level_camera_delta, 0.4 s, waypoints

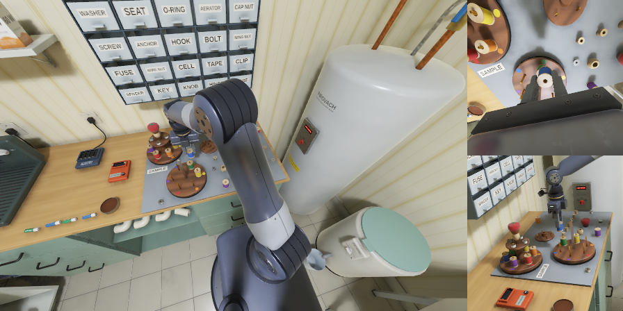R -202 559 472, 1 100 1, 98 -1 21, 28. Base. Camera 700, 0 78 62, 100 -1 0

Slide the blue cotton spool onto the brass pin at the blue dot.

R429509464499494501472 B500500500
